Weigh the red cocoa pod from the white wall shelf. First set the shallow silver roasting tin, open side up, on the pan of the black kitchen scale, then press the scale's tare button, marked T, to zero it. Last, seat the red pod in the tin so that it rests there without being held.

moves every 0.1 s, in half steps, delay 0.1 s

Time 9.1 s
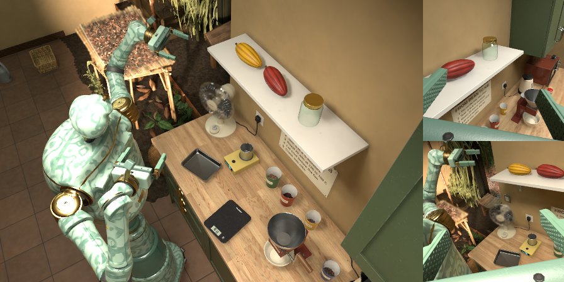C551 R441723419524521595597497476110e418775336 L461725557590513459457523413110e371777585

hold
L506510492505500504500
L514526480511502510500
L526542466517504515500
L535556455523506522500
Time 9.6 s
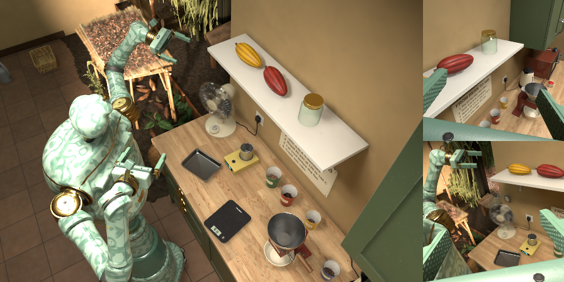C551 R441723419524521595597497476110e418776336 L463729555589520459455525414110e372776585

L538562450527506527500
L539564448530504526500
L538566450528506525500
L536566449525506526500
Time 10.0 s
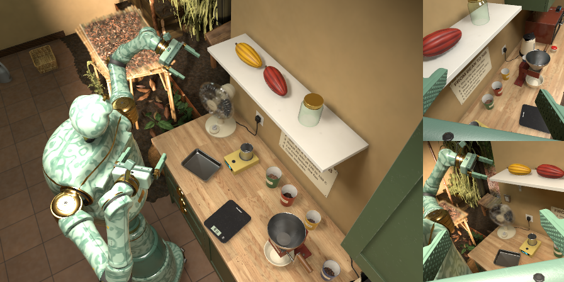C551 R441723419524521595597497476110e418776336 L471741545583542462448532421110e376766587

L538566450526508524500
L539570448526510524500
L542576445526514524500e596480504
L543580443524518523500
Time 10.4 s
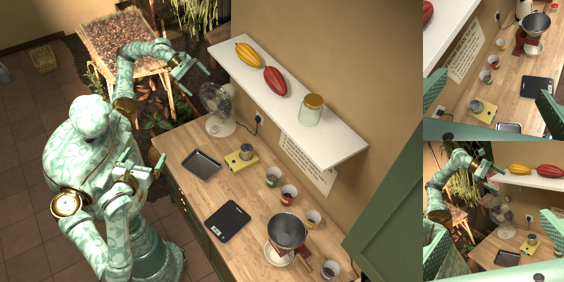C551 R441723419524521595597497476110e418776336 L480758532568566469435536433110e390756588

L545582444520522519500
L542582445517528515500
L539582448512532512500
L537584451506534510496
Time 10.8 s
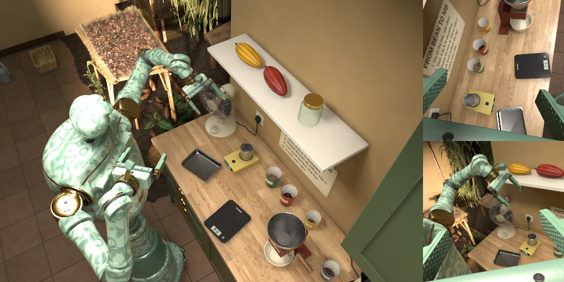C551 R442723419524521595597497476110e418776336 L491776520552579469419535453110e415760587

L533588456502532510500e571594472
L525596459498528513493
L510602469493520514500
L496604480489510517490
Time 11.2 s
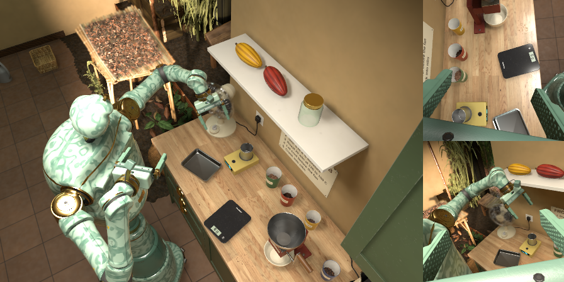C551 R442723419524521595597497476110e418776336 L498797511536583458407527473099e432780581

L482606491486498520500
L474606498484490523490
L468604507484486523500
L464598509483482525490e477430515
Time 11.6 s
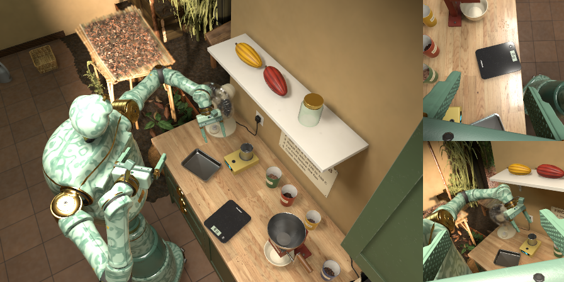C551 R441723419524521595597497477110e418776336 L495817509525583451405511471079e427782583

L461598512483478525500e494414504
L460596518486474524492
L460598523488474521500
L459596525489478517495
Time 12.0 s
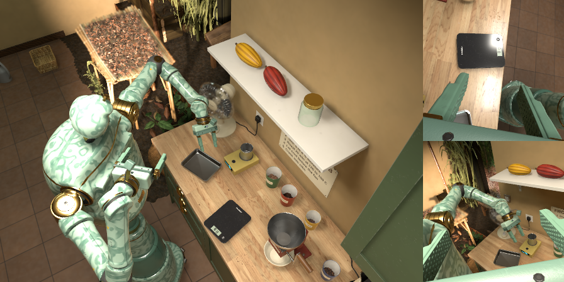C551 R441723419524521595597497476110e418776336 L486842512518580443412487454061e425769585

L456598530493480514500
L457596533497482510496
L457594534501482507500
L457594537502484505500
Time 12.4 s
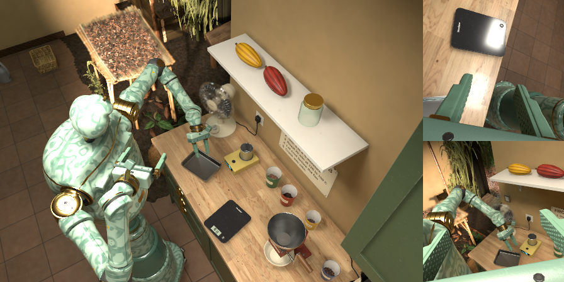C551 R441723420524521595597497477110e418776336 L477864518519579442422477442052e424773585

L458592540504486502500
L458592544508486497500
L458592549512488495500
L458590551513490495500
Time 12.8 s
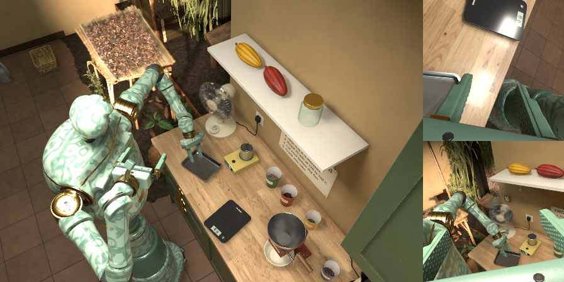C551 R441723419524521595597497477110e418776336 L468884527525582448429479433052e420782586

L459588551514492494500
L459588551515492492500
L459590553515490492500e495546487
L461588552515490492500e497548483
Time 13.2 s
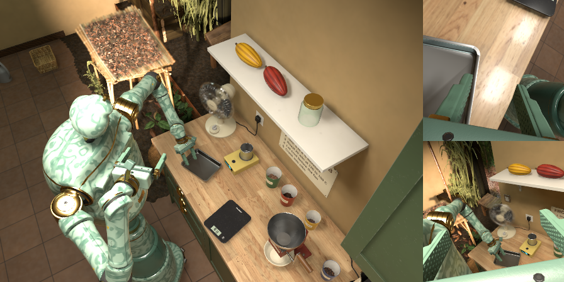C551 R441723419524521595597497477110e418776336 L459905538533585459433490426052e415794585

L469572545514494494500e489546486
L473556538511494496500e484538488
L484532523506496496500
L493512510
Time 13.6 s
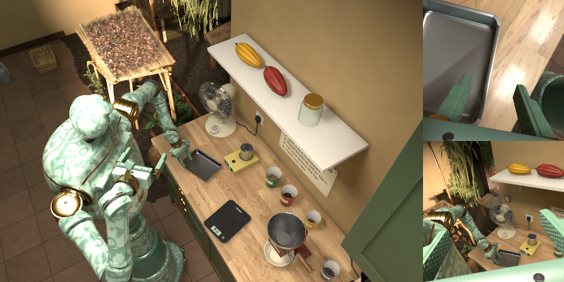C551 R442723419524521595597497476110e418776336 L453918546538586467436499423052e413803581

L498504504
hold
hold
L507512495
L517532488
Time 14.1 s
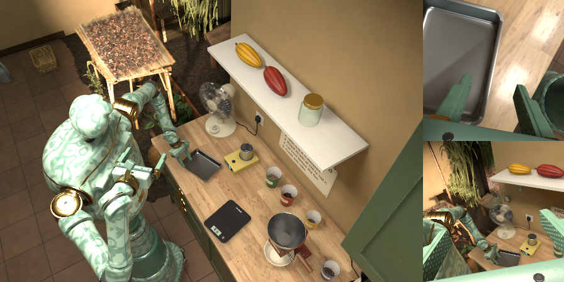C551 R442723419524521595597497477110e418776336 L452920548539586468437500423052e413805581

L527550482
L533562478
L532560480
L527550482
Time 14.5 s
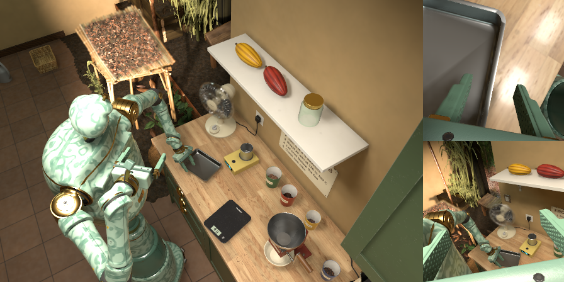C551 R441723419524521595597497477110e418775336 L456928545539586468437500422052e416815574

L520538487502500501500
L514532489502500501460
L508522493500500500460
L504512497500500500460
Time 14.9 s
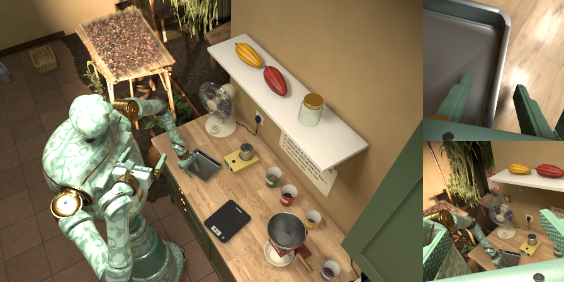C551 R442723419524521595597497476110e418775336 L462939541539587468437500423052e422823565

L502504501502500501487
hold
L498500499
hold
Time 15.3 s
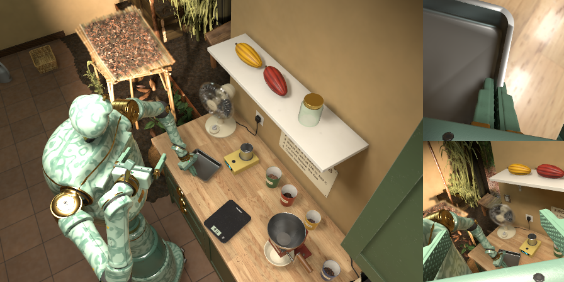C551 R441723419524521595597497477110e418776336 L463941540539587469437500423003e423824564

hold
hold
L497474501
L498450499
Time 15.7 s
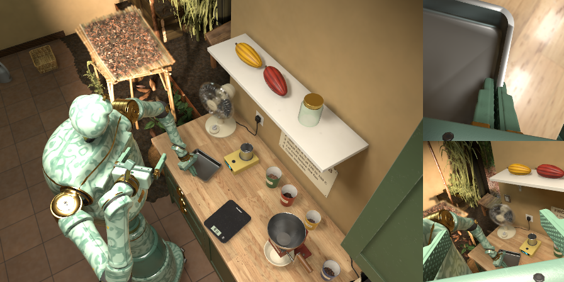C551 R441723419524521595597497477110e418776336 L463941540539587469437501423003e423824564

L504450493
L504462478498502499500e442498523
L508466479
L510468489502500496500
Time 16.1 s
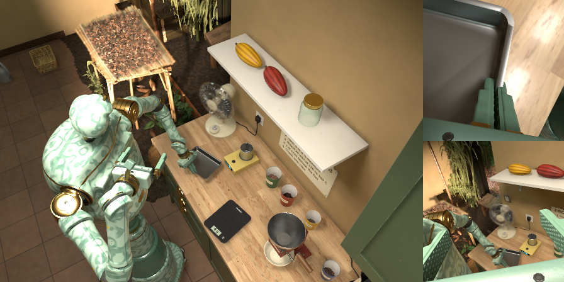C551 R441723420524521595597497477110e418776336 L463933539538587468436500423003e414820571

L511468486
L517468461501502498500
L529464427500506500500
L538462407501506498500
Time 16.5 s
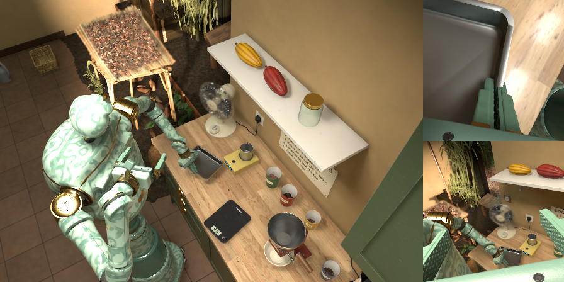C551 R441723419524521595597497477110e418776336 L465926534538587468435500424003e404821572

L542464400499506497500
L542468400499506497500
L543470398500506500500
L544476401500506500500
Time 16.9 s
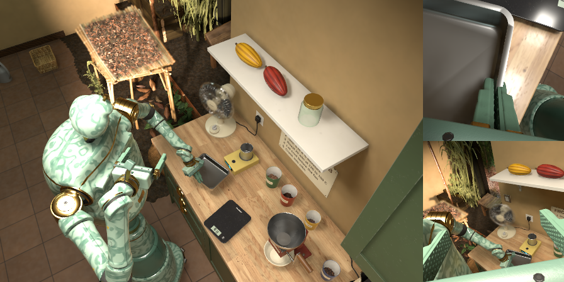C551 R441723419524521595597497477110e418776336 L473918514537587466432500427003e405829564

L546478400
L546480400501504498500
L548480401
L548482401500504500500e565514436
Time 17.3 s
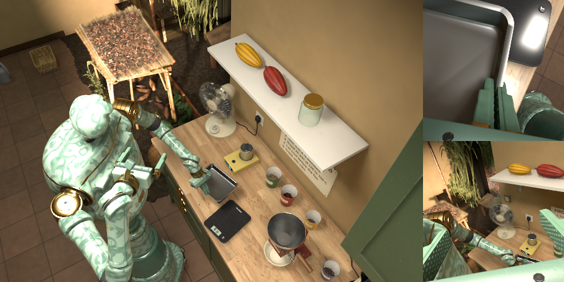C551 R442723419524521595597497476110e418775336 L484913490535587465429500429003e413837551

L548484401e583496443
L549486404e583490440
L550486406499502497500e571494428
L540486422501504498500e554492435
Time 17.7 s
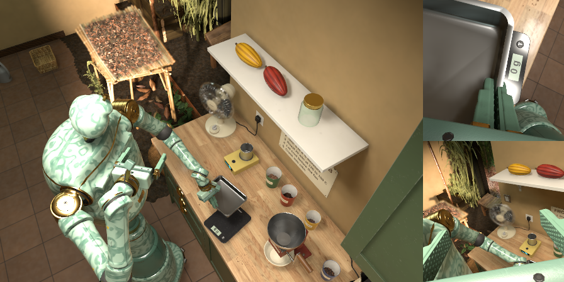C551 R442723419524521595597497476110e418776336 L495910468534587464428500430003e430838537

L528488442e538492450
L515492469
L503496490
L499498502
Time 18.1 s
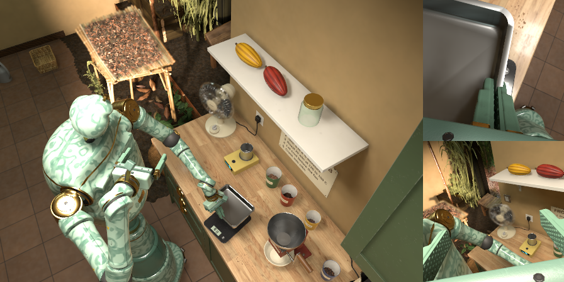C551 R442723419524521595597497476110e418776336 L502908454534587464427500432003e439837526

hold
hold
hold
R498500499 L500502500
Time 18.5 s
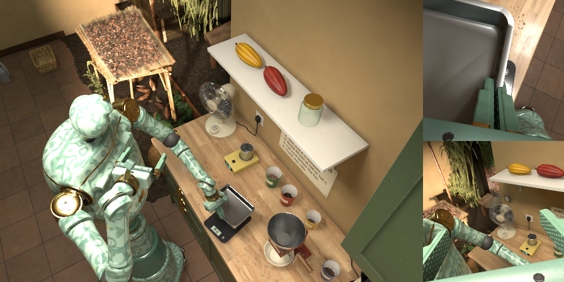C551 R441723419524521595597497476110e418776336 L502908455534587464427500432003e439837526

R497512501e487504489 L499512502e502512501
R497528501e478516481 L499526502e505526504
R498542499e477528480 L497540501e505538503
R498548499e479536483 L498548499e503540499
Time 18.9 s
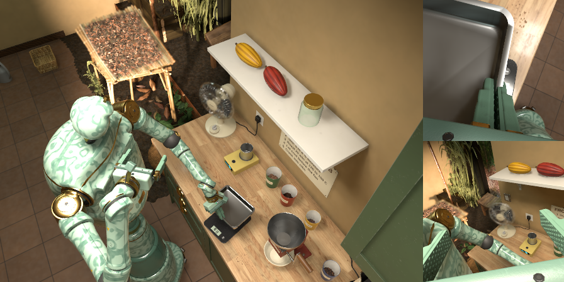C551 R441727419524521595597497477110e415777334 L502912455534587464427500432003e439839526

R500546500e482536487 L500548500e503540499
R500540500e486532489 L502538501e504538502
R497530501e492524494 L501528503e505536507
R497514501e494510495 Le505522507
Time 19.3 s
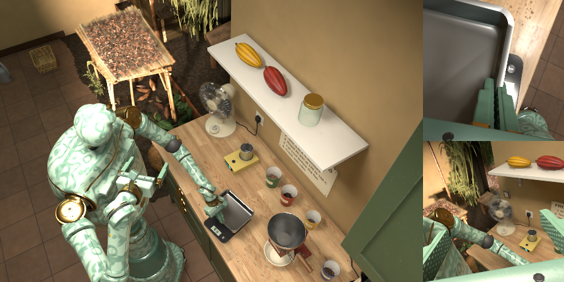C551 R442737419524521595597497477110e411785330 L502922455534587464427500432003e440848526

L498500499
hold
hold
hold
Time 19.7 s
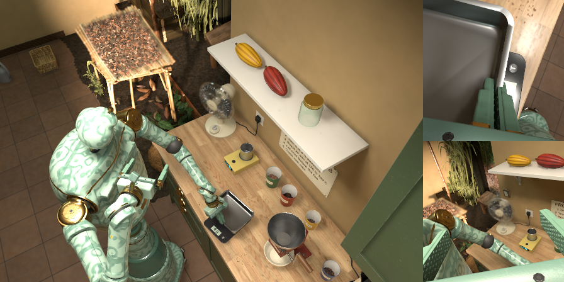C551 R441739419524521595597497476110e411786330 L502924455534587464427500432003e440851527

L500516500
L498534499
L498544499
L498546499
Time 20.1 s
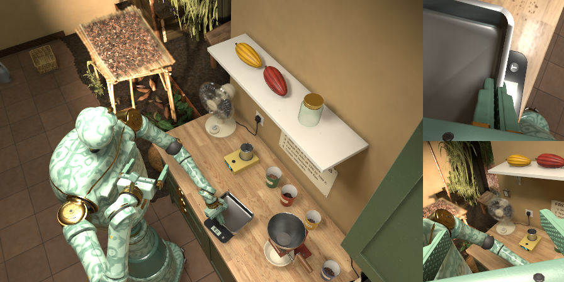C551 R441739419524521595597497476110e410786330 L502926454534587463427500432003e440852524

L498536499
L498526499
L500518500
L500514500500500500523
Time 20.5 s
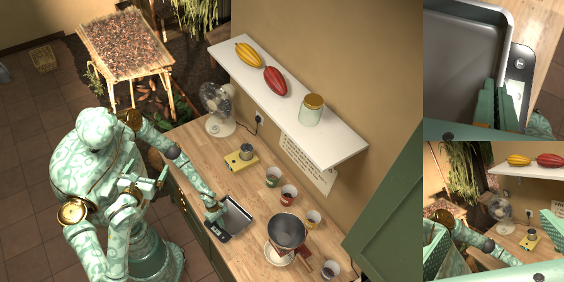C551 R441739419524521595597497476110e410786330 L502936454534587464427500432003e439853519

hold
hold
hold
hold
